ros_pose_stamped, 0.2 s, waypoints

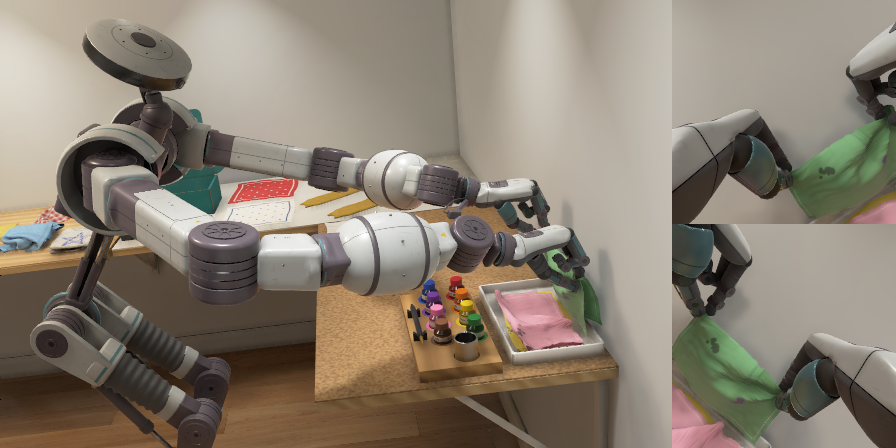R 1001 -421 144, 57 1 -82, 81 17 56, 0, tips 21 45 153, 25 65 155, 9 56 78. L 997 -223 175, 56 -1 -83, -82 8 -56, 0, tips 21 -42 153, 26 -59 153, 9 -56 78. Base. Camera 589 -1621 759, -3 94 -34, 99 -2 -13
right_pose: {position: {x: 1.0012, y: -0.4209, z: 0.1443}, orientation: {x: 0.614, y: 0.732, z: 0.193, w: 0.225}}
right_gripper: {position: 0.0000}
right_thumb: {thumb_x: 0.0208, thumb_y: 0.0451, thumb_z: 0.1531}
right_index: {index_x: 0.0250, index_y: 0.0651, index_z: 0.1546}
right_middle: {middle_x: 0.0089, middle_y: 0.0560, middle_z: 0.0782}
left_pose: {position: {x: 0.9966, y: -0.2225, z: 0.1748}, orientation: {x: -0.648, y: 0.703, z: -0.201, w: 0.214}}
left_gripper: {position: 0.0000}
left_thumb: {thumb_x: 0.0206, thumb_y: -0.0424, thumb_z: 0.1531}
left_index: {index_x: 0.0259, index_y: -0.0592, index_z: 0.1534}
left_middle: {middle_x: 0.0089, middle_y: -0.0556, middle_z: 0.0783}
base: {forward: 0.0000, left: 0.0000, turn_left: 0.000}

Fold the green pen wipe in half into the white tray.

right_pose: {position: {x: 0.9942, y: -0.4205, z: 0.1421}, orientation: {x: 0.616, y: 0.734, z: 0.187, w: 0.217}}
right_thumb: {thumb_x: 0.0218, thumb_y: 0.0547, thumb_z: 0.1503}
right_index: {index_x: 0.0260, index_y: 0.0569, index_z: 0.1517}
right_middle: {middle_x: 0.0089, middle_y: 0.0561, middle_z: 0.0782}
left_pose: {position: {x: 0.9874, y: -0.2220, z: 0.1726}, orientation: {x: -0.650, y: 0.705, z: -0.194, w: 0.208}}
left_thumb: {thumb_x: 0.0229, thumb_y: -0.0567, thumb_z: 0.1487}
left_index: {index_x: 0.0282, index_y: -0.0476, index_z: 0.1489}
left_middle: {middle_x: 0.0089, middle_y: -0.0548, middle_z: 0.0788}
base: {forward: -0.0001, left: 0.0000, turn_left: 0.000}
